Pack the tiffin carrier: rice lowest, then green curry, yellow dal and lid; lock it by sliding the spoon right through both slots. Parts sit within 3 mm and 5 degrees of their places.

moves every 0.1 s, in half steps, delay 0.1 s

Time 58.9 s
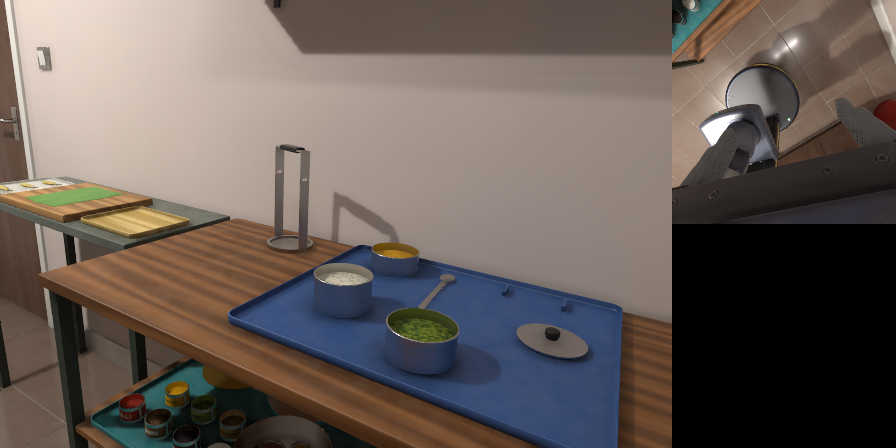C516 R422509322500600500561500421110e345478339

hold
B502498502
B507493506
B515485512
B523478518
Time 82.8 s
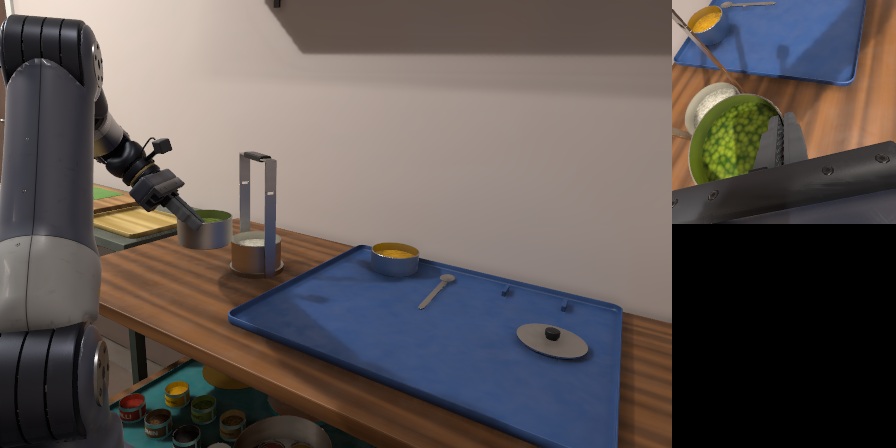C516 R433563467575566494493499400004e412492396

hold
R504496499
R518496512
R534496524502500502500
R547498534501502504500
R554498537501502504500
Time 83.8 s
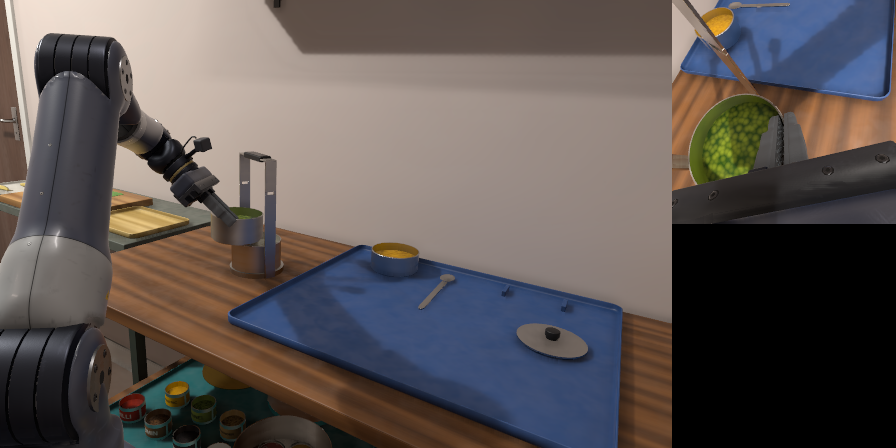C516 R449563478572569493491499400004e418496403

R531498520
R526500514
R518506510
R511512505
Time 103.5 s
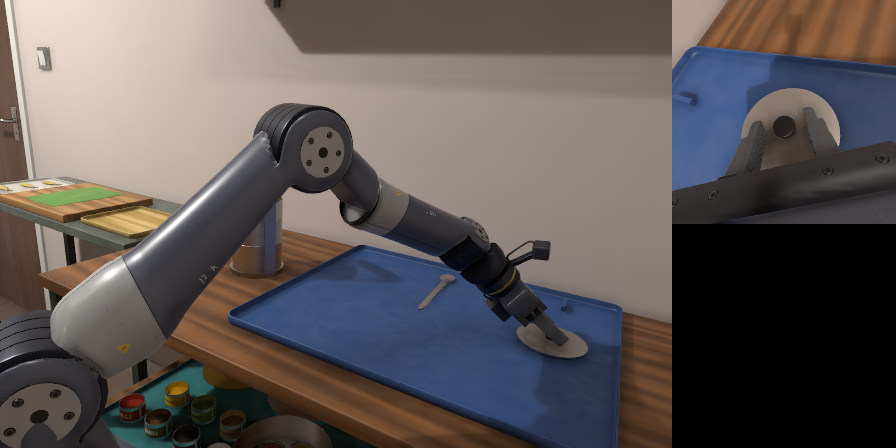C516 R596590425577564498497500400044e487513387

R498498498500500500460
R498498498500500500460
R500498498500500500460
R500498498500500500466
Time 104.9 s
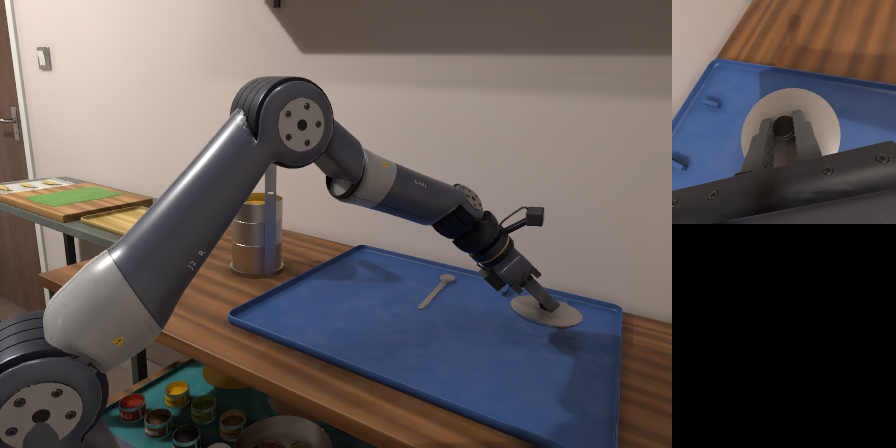C516 R589575426577564500500500400022e481506384

R404450522500490500500
R400460520500490500500
R400466520500490500500
R398470522500490500500
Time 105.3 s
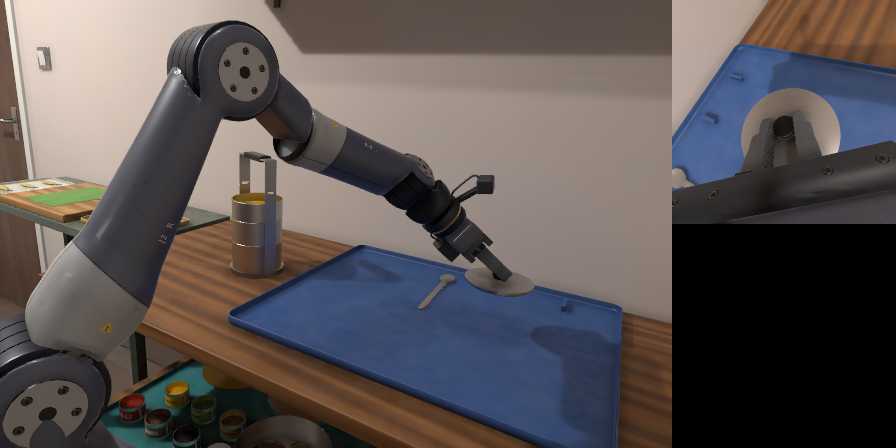C516 R568565431577563505507500400022e466493380

R396470523500490502500
R398472520500488502500
R396472521500488500500
R394470523500490500500
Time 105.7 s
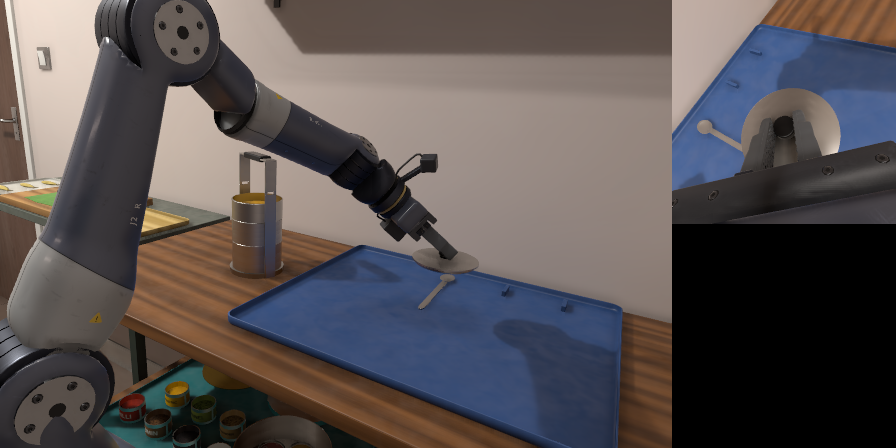C516 R546558436576564512516500401022e451485374

R396470523500490502500
R398472522500488502500
R398472522500488500500
R398472522500490500500
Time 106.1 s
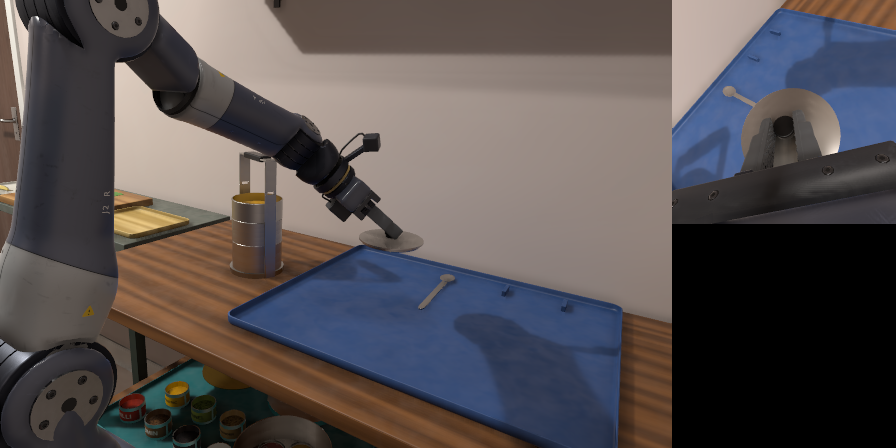C516 R523552441575564518524500403022e438481367

R396472523500490500500
R398472522500488502500
R398474524500488502500
R397476529500488500500
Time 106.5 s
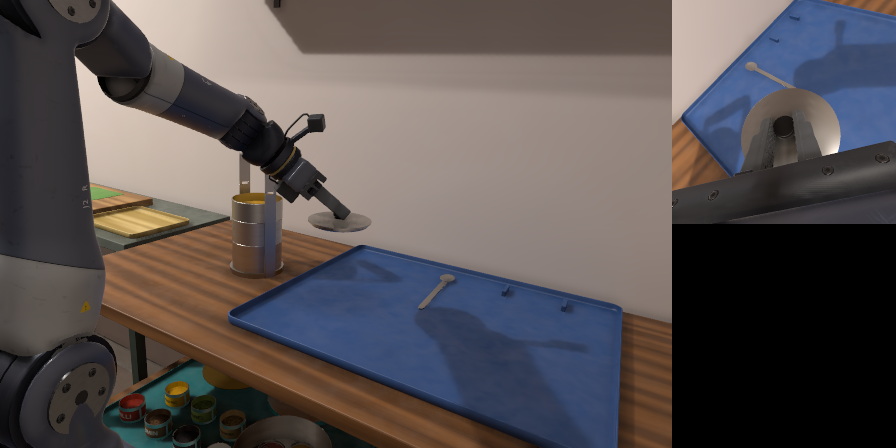C516 R497545447573564525533500406022e429478357

R398480535500488500500
R396484539500488502500
R399490544500488502500
R404496548500488500500
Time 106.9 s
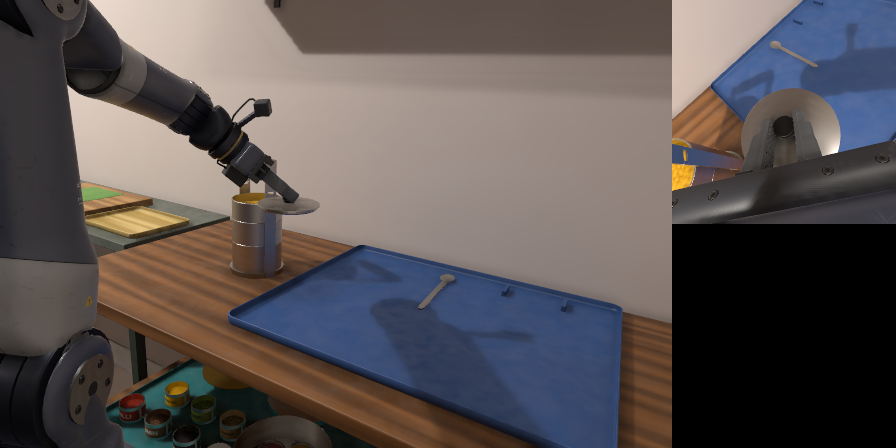C516 R477542454570564531540500408022e427478356

R404500552500490500500
R405504556500490500500
R408510561500488500500
R412514563502488502500
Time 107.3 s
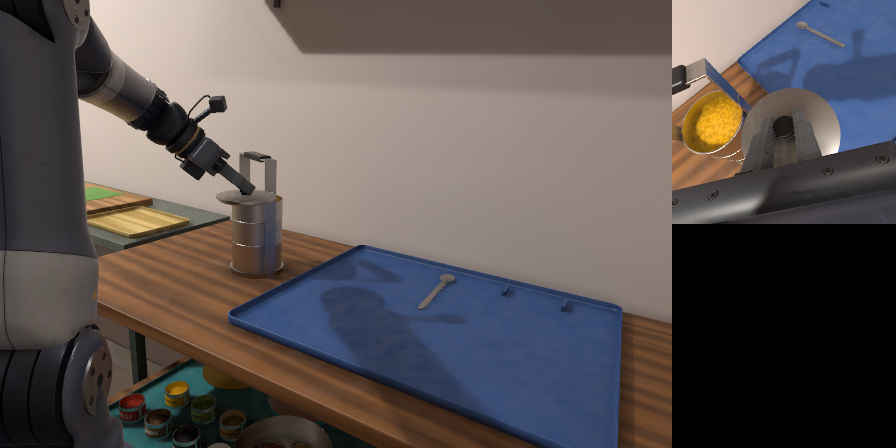C516 R455542466568564536547500412022e425479363

R416514560502488502500
R419514558500488500500
R436512547500492500500
R456508532500494500500
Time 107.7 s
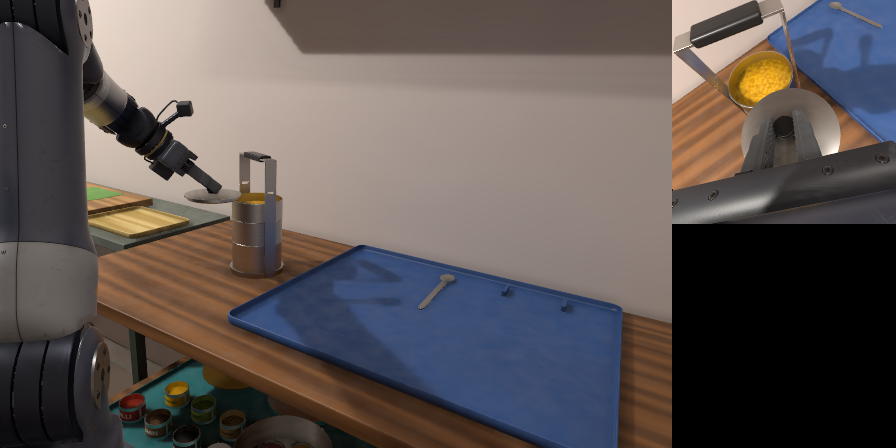C516 R437546479565564542554500416022e420482375

R478502515
R493500505
hold
hold
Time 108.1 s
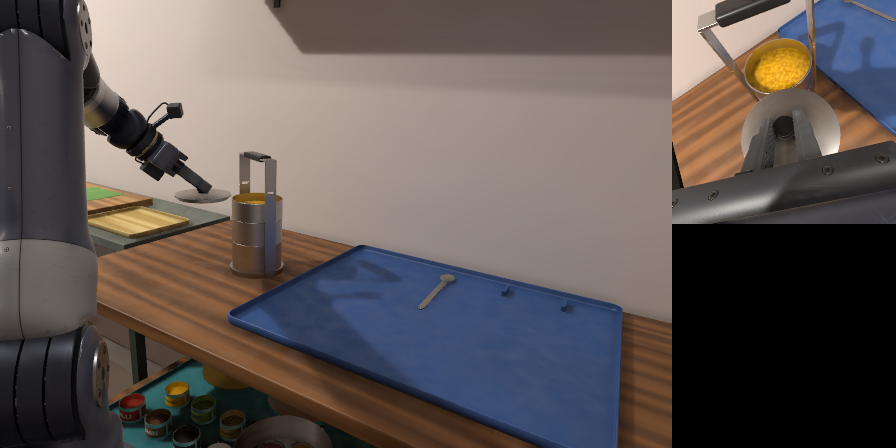C516 R433547482564564543556500417022e417484379

hold
hold
R503498495
R505498495
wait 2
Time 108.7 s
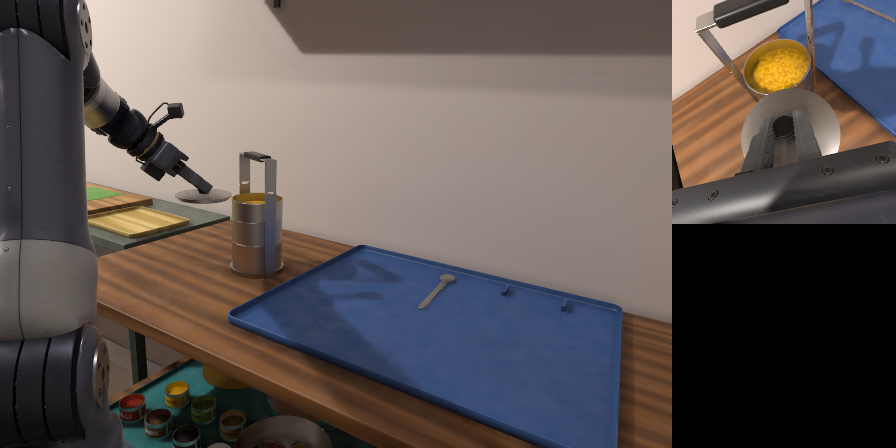C516 R433547482564564543556500417022e417484379

hold
R520498511500500502500
R538500525499498504500
R551502533499498504500
R555500535499498504500
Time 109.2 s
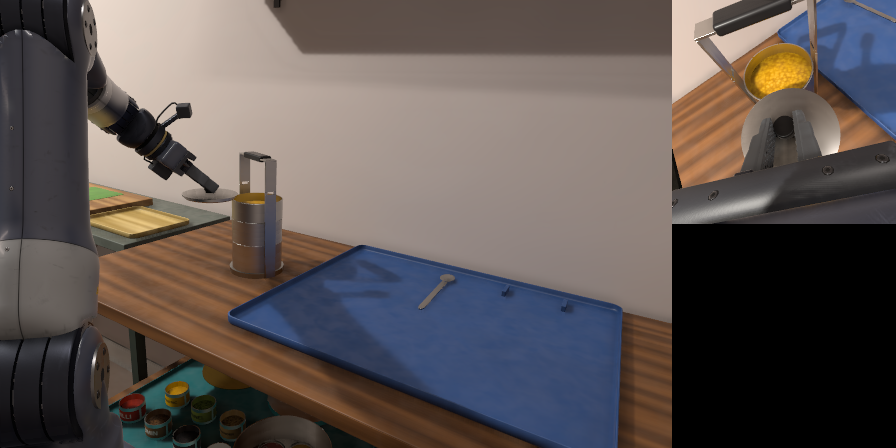C516 R438547486562566543557500418022e419485382

R555500535499498504500
R551500533
R547502530500500502500
R540500525
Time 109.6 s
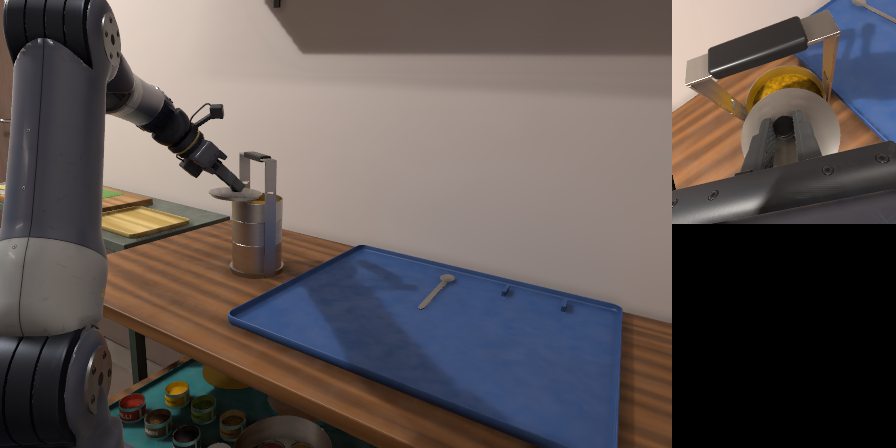C516 R449547493560568543557501418022e422486387

R533500520
R524502515
R518508512
R513512506
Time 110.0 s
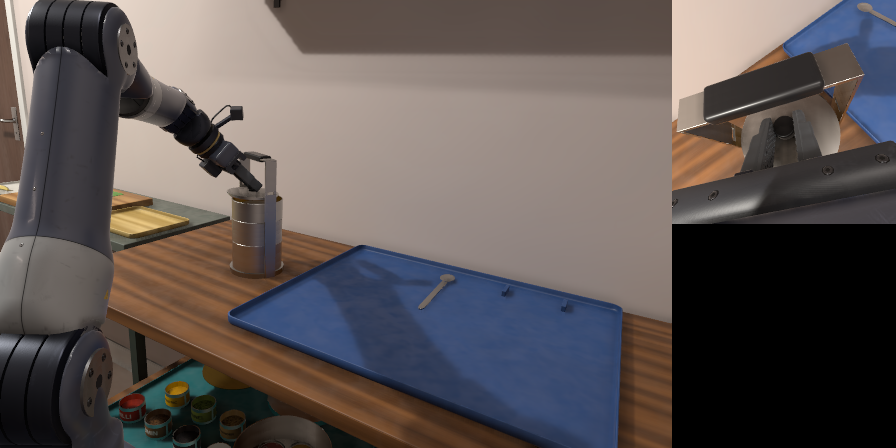C516 R457548498560568543557501418022e424489392

R506512501503500495500
R500510498505500491500
R498504498503500494500
R500502498
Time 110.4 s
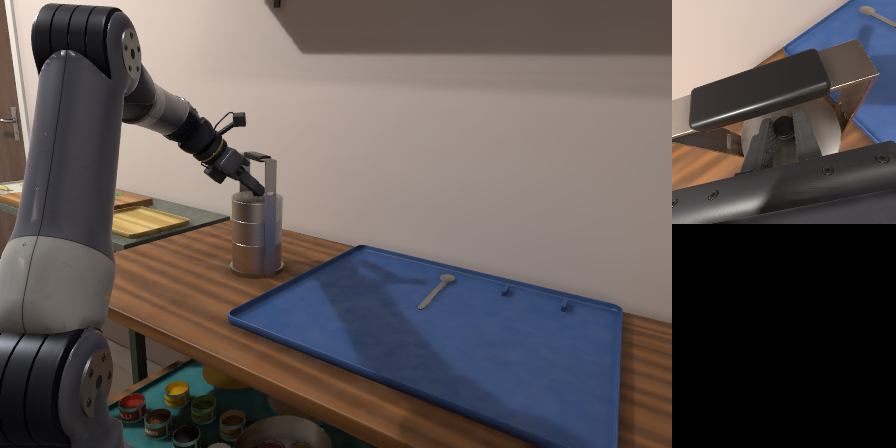C516 R458551499562565544557501418022e424489392

hold
hold
R502498498500500500500
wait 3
R500498498500500500513
hold
hold
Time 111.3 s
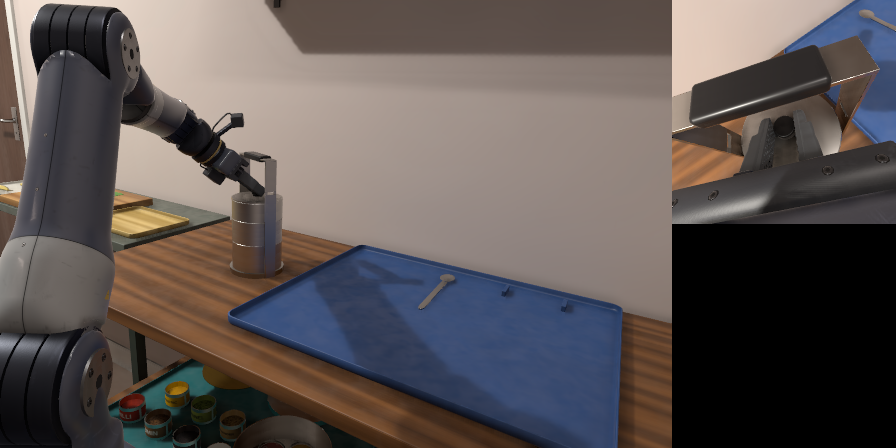C516 R458550499563564544557500418033e424489392

hold
R493496493
R473490478
R457480464
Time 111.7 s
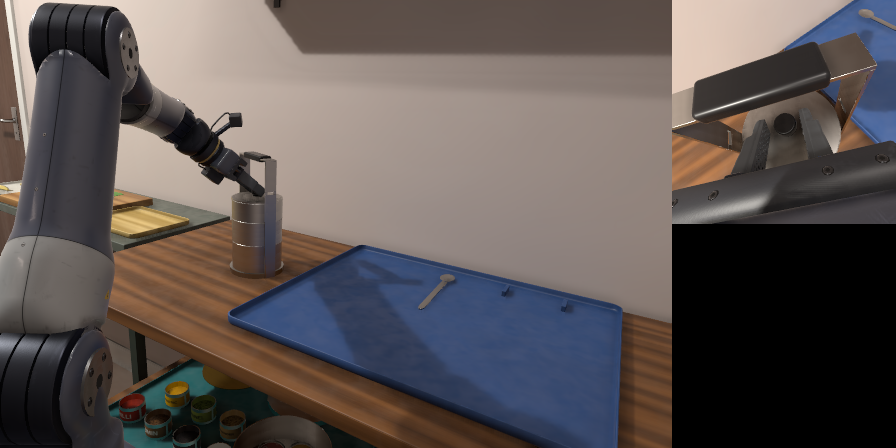C516 R455550497563564544557500418035e423488391

R450470459
R457472455500498502500
R481482450499498504500
R510496440495496507495
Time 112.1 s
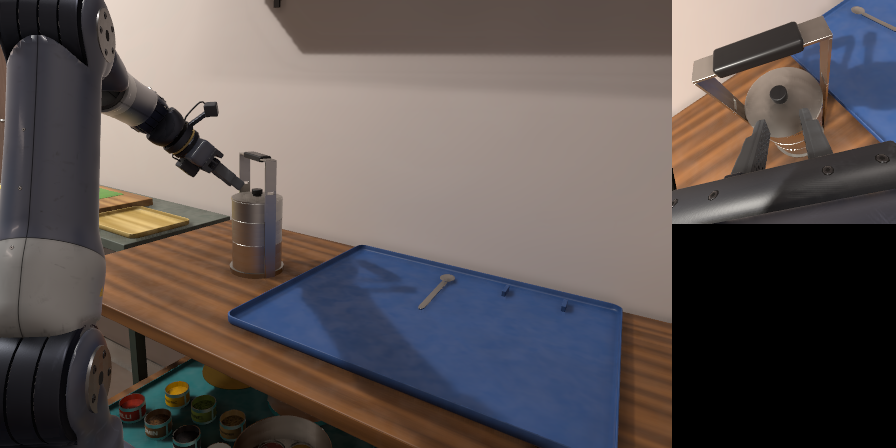C516 R446545489562564545558501419035e421485384

R537510430493494509500
R554522424491492511500
R564528422491490511500
R571532429491492511500
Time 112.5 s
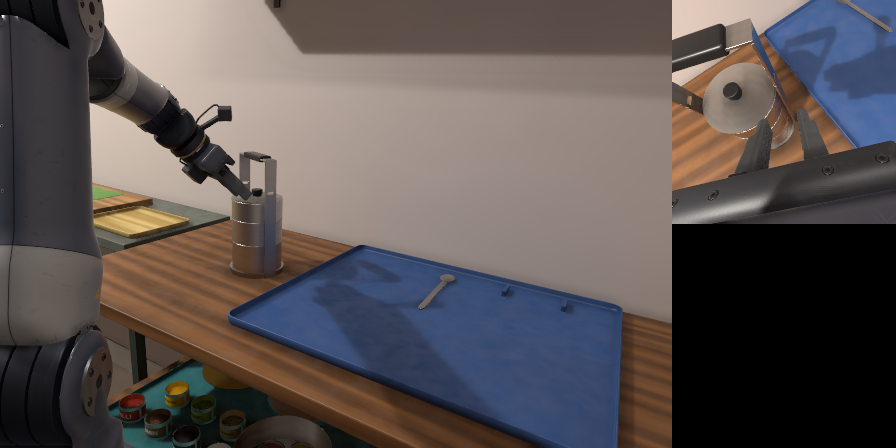C516 R457549472554572545563501423030e426480366

R579534441490492512500
R586536450488490512500
R588536463488490512500
R593536475488490512500
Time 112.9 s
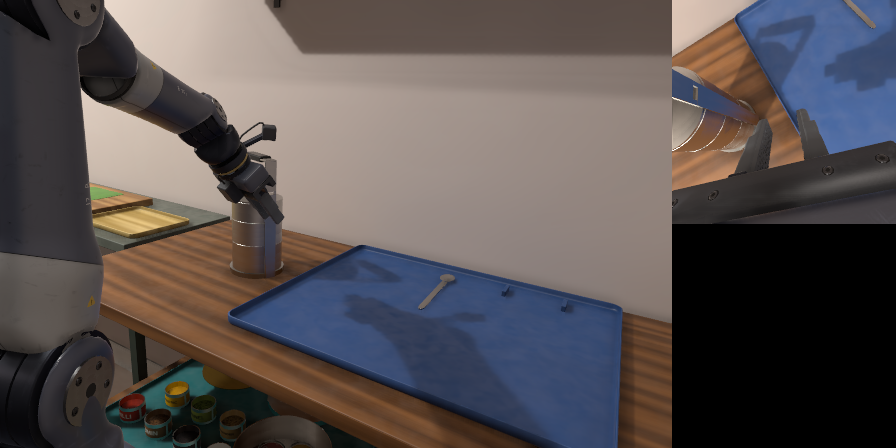C516 R473556462545579542568500427030e428479361

R595536487488488512500
R596536493487488510500
R595536499489490510500
R596536505489490510500
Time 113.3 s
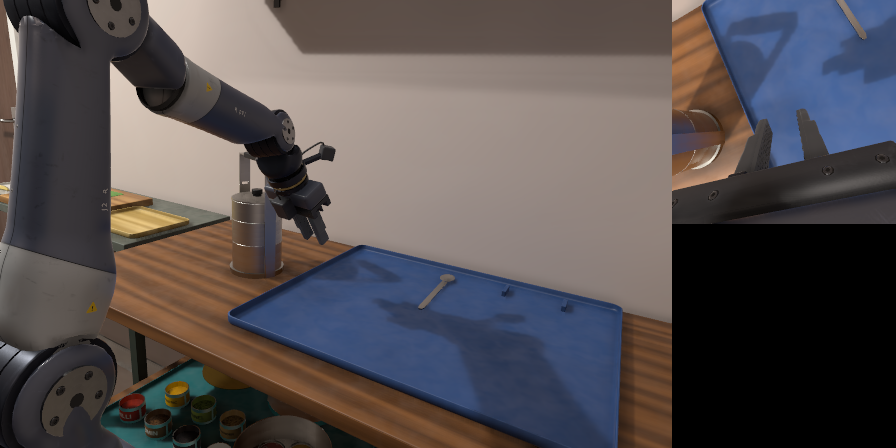C516 R496566459532587537575501434030e438481370

R598536506487490510500
R596534507487490508500
R598536506487490508500
R596534507487490508500
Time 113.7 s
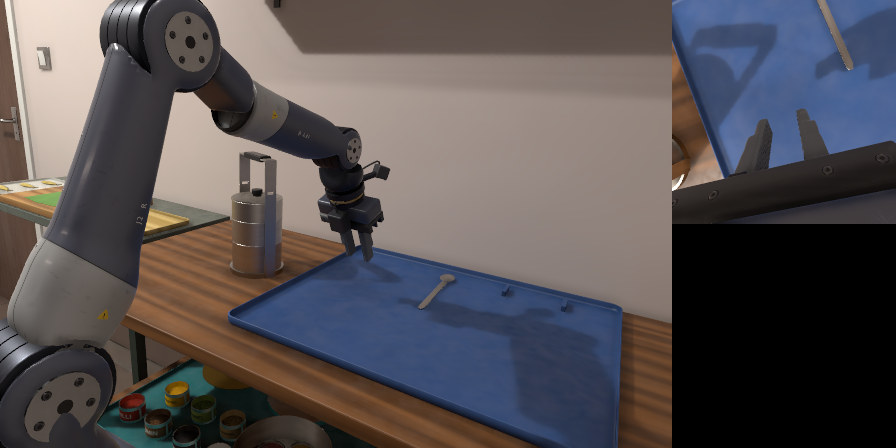C516 R515573461524592532579500439030e450487380

R596534505487490508500
R596534505487490508500
R594534505487490508500
R581530505489490508500
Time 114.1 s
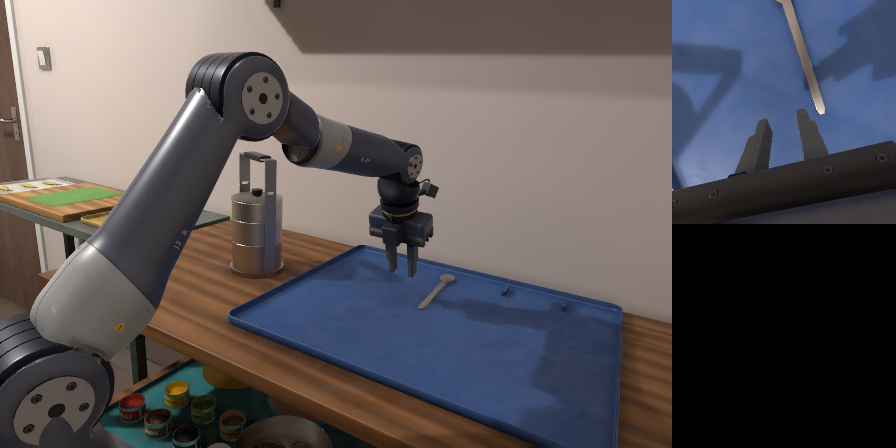C516 R539581462514597522585500447030e472504393

R565522503493494505500
R542512500494496503500
R516504500
R504500499
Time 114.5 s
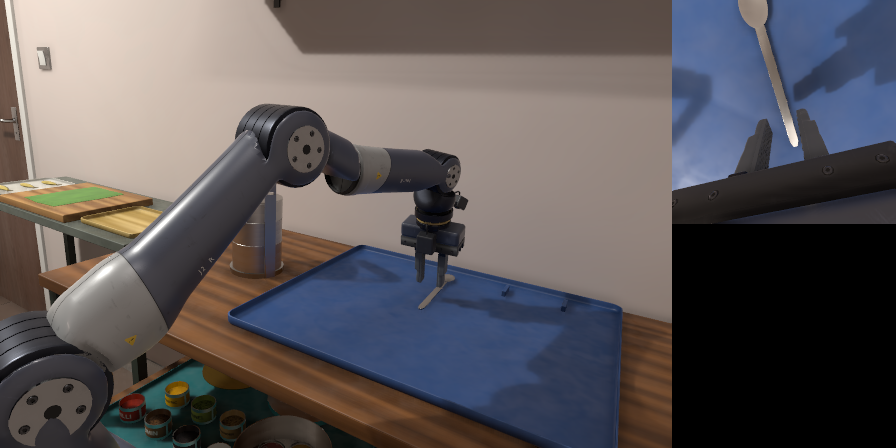C516 R549585463510598518587501450030e481515397

hold
hold
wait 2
R498498500
R496498501
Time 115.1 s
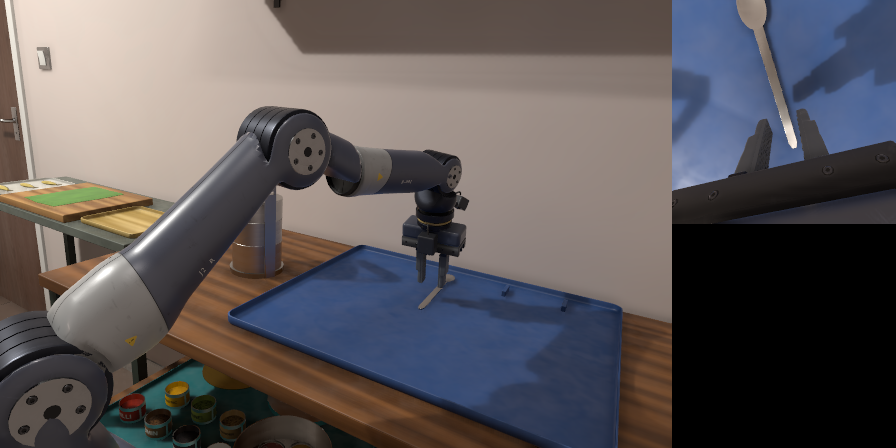C516 R549585463510598518587500450030e480514397

hold
hold
R500512500
R500526500
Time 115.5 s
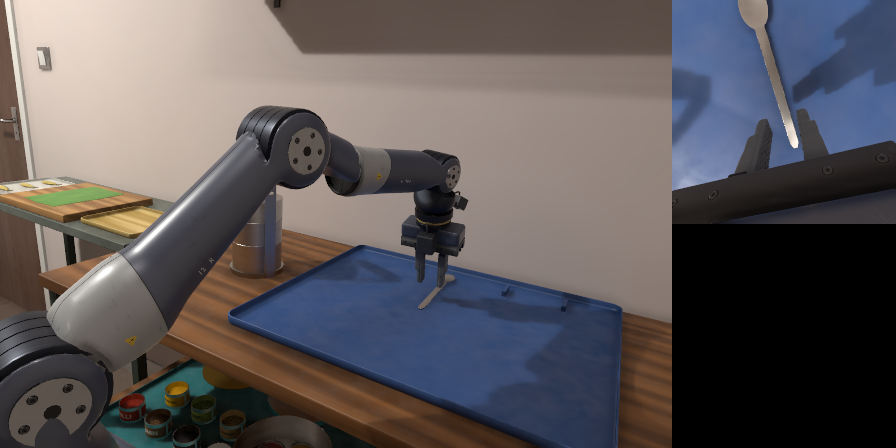C516 R548585463510598518587500450030e480514397

R500530498
R500526498
R498524498
R498520498
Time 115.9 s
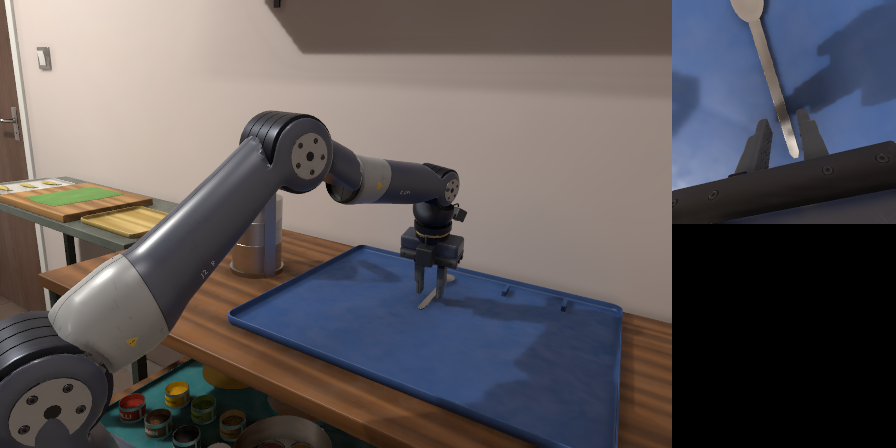C516 R549593463510598518587500450030e481516398

R500508498
R500500498500500498500
R500498498500500498470
hold
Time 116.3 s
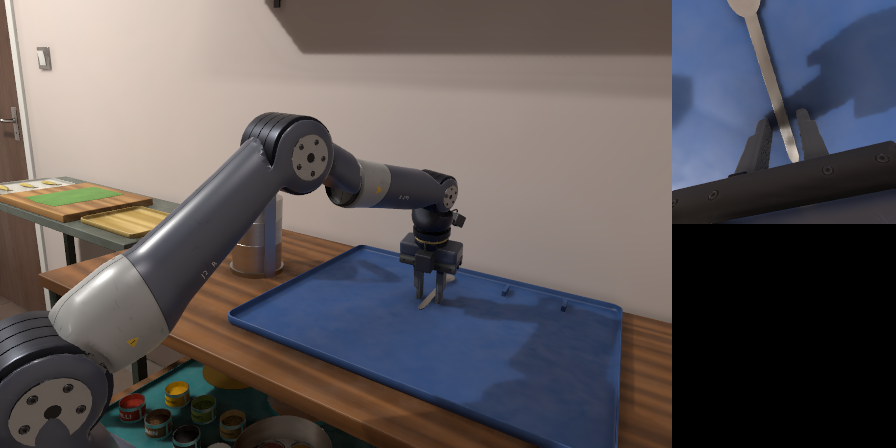C516 R549594463511598518587499450025e481516398

hold
hold
hold
hold
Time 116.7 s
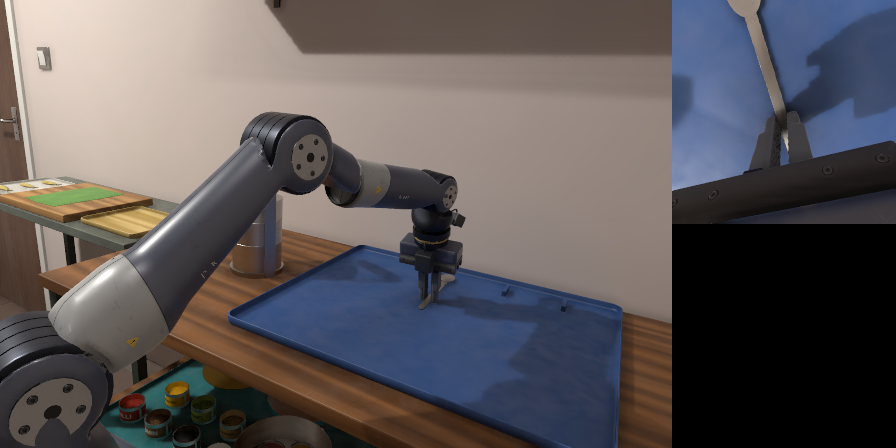C516 R549594463511598518587499450011e481516398

R497498496
R490494483
R479492467
R473492453
R470494448
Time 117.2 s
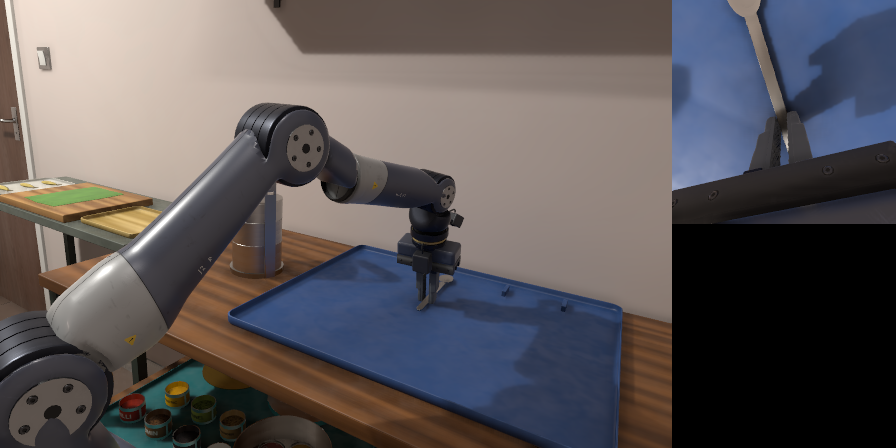C516 R546593460511598518587499450011e479512396

R468496444
R468498444
R468498444
R468498446
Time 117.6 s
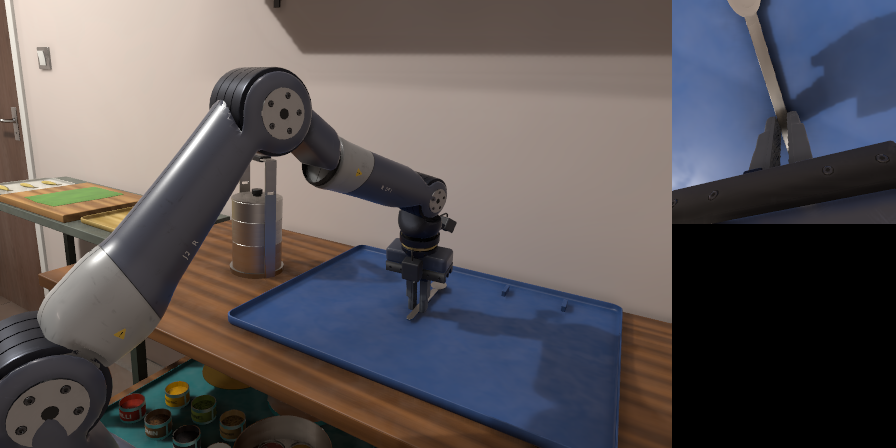C516 R540593448511598518587499450011e474502388

R468498444
R468500448
R471502452
R478502461500500500520
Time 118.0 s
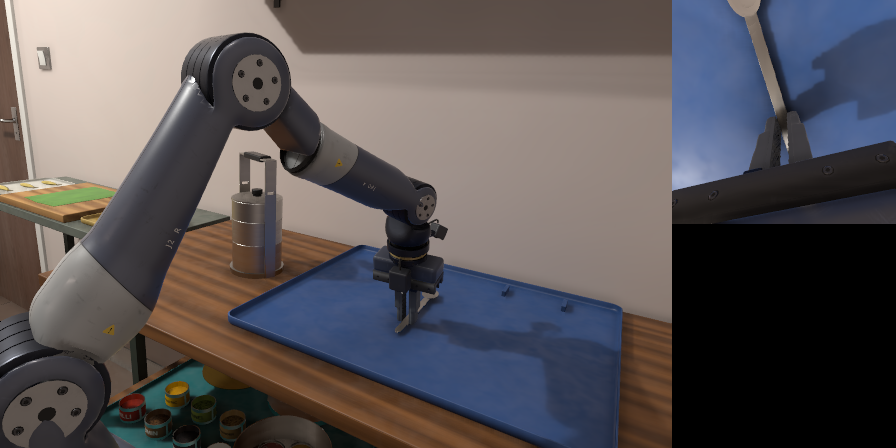C516 R532593435511598518587499450011e467494379

R487500478
R495500493
hold
R500496500
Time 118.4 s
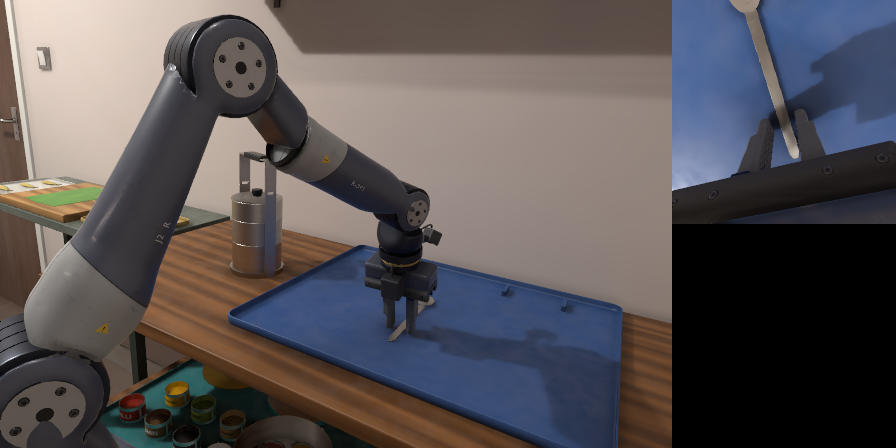C516 R530594431511598518587499450031e466492378

R505474507
R508456515
R513466522496500503500
R516486530493500505500
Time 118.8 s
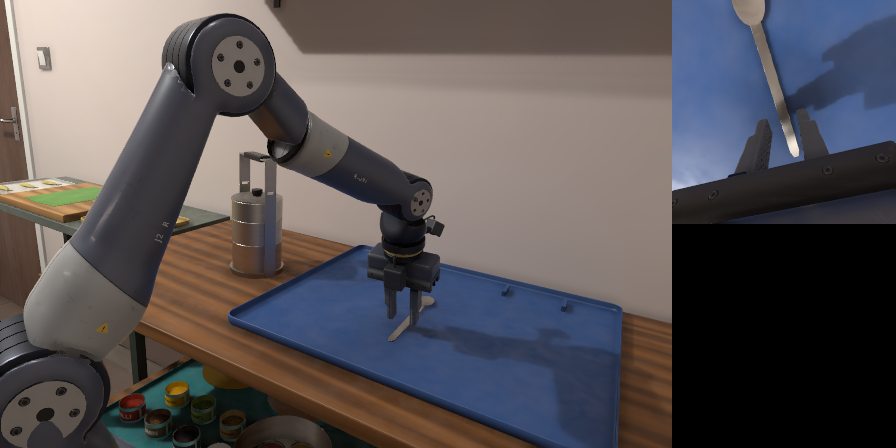C516 R531588433511598518587499450031e465493379

R524496543487500508500
R532494554485500508500
R532496556485500510500
R529496548485500508500
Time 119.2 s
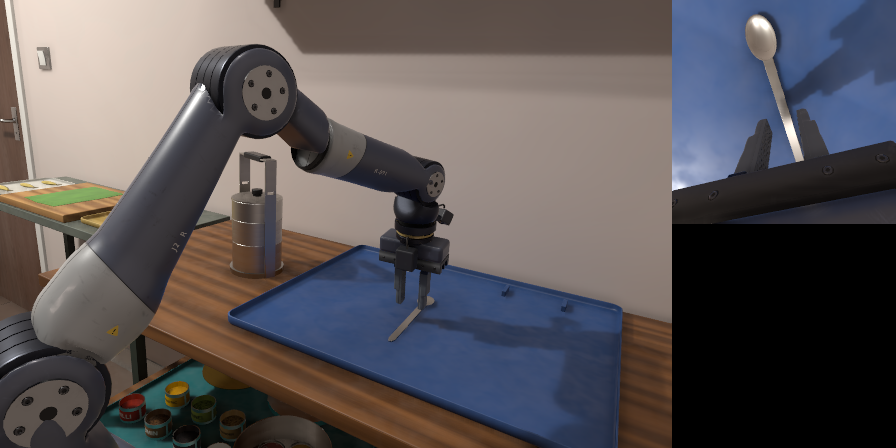C516 R536586442506599509587500450031e472500386

R521496537489500506500
R514496524494500503500
R508496511498500502500
hold
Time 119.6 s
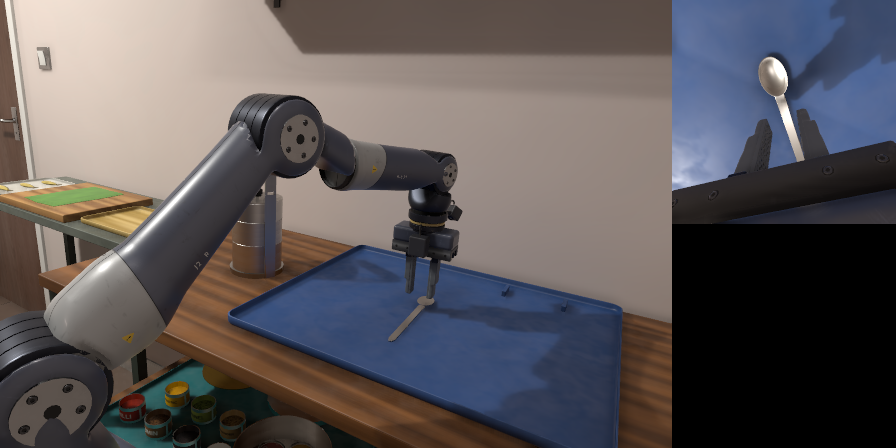C516 R541586451501600500587500450031e479511395

hold
hold
R500512500
R503526504
